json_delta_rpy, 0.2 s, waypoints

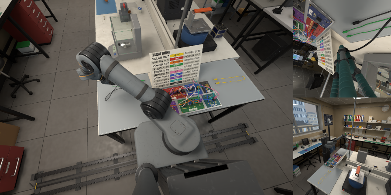R 522 196 1023, 21 -71 -67, 10 70 -71, 15. Base. Camera 4 158 1708, 46 -8 -89, -17 -98 0

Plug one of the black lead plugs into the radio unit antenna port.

{"arm": {"position": {"x": 5.7, "y": -3.8, "z": 27.1}, "rotation": {"roll": 8.4, "pitch": -4.3, "yaw": -9.8}, "grip": 0.08}, "base": {"forward": 0.0, "left": 0.3, "turn_left": 0.0}}
